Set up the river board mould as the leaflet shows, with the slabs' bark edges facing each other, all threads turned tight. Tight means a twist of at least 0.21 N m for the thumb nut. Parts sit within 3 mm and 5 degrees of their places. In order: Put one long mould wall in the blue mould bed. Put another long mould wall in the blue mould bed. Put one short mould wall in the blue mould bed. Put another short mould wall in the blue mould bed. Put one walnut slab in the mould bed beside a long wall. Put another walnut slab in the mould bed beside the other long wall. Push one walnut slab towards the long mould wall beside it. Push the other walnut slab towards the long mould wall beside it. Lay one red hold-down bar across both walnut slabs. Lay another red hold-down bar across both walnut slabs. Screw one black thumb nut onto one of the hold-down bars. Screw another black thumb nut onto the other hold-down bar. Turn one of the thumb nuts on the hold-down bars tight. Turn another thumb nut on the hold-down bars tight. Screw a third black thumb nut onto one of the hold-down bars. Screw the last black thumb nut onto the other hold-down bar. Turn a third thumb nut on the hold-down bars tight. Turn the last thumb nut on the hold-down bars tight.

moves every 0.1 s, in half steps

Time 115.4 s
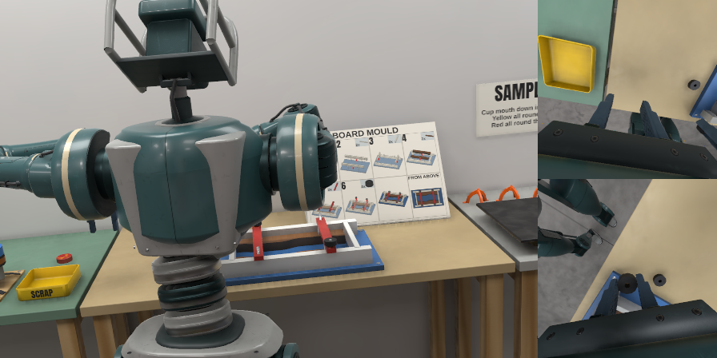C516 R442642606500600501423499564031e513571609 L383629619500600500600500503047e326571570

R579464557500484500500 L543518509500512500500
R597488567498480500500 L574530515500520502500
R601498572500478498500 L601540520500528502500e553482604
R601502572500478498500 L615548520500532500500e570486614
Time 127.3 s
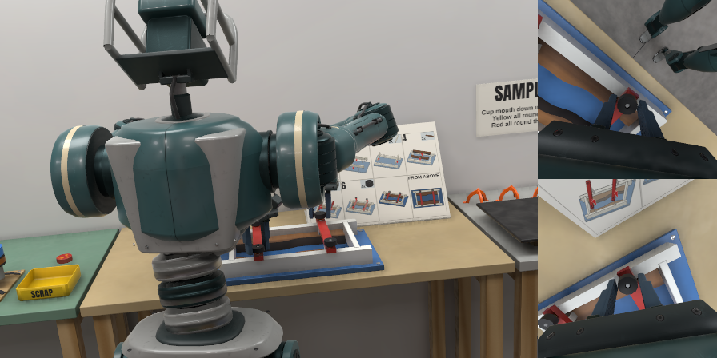C516 R521648662500600500599500488037e554573598 L479648610500600501420501440037e408573623

R500500500500394500500 L500500500500394500500
R500500500500392500500 L500500500500392500500
R500500500500392500500 L500500500500392498500
R500500500500392500500 L500500500500392498500
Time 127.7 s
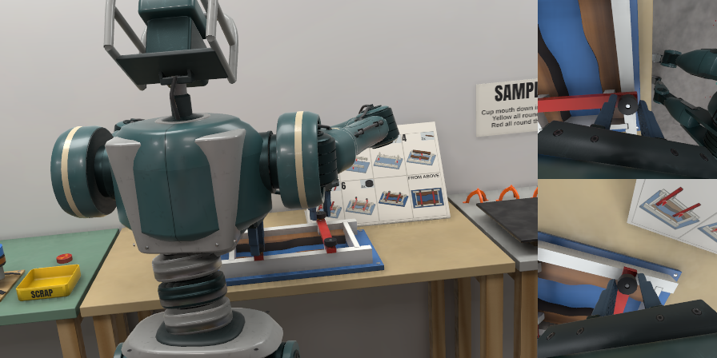C516 R521648662500600500579500561037e554574598 L479648610500600501485501401037e408574623

R500500500500392500500 L500500500500392500500
R500500500500392500500e502498498 L500500500500392500500
R500500500500394500500 L500500500500394500500
R500500500500392500500 L500500500500392500500
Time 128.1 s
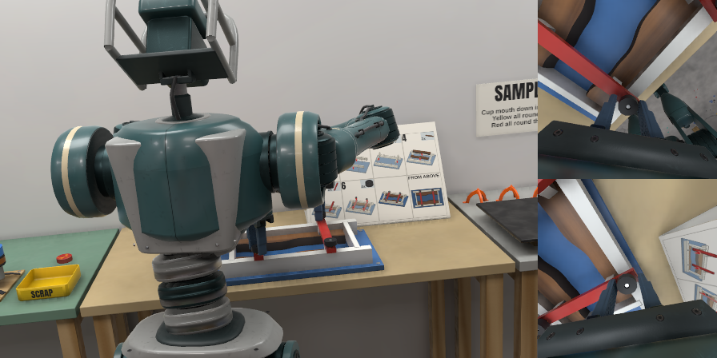C516 R521647662500600500513500599037e554574598 L479648610500600501559501419037e407575623

R500502500500390500500 L500500500500392500500
R500500500500392500500 L500500500500394500500e502500500
R500500500500392500500 L500500500500392500500
R500500500500394500500 L500500500500392500500
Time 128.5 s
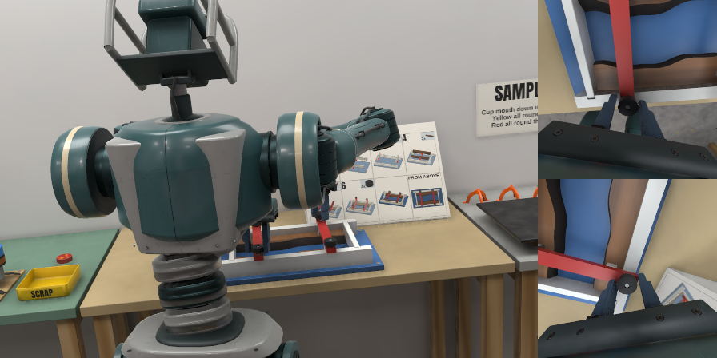C516 R521648662500600500438500579037e555575597 L479648610500600501599500485037e407576623

R500500500500394500500 L500500500500392500500
R500500500500392500500e498496502 L500500500500392500500
R500500500500398500500 L500500500500400500500
R500498500500436500500 L500500500500436500500
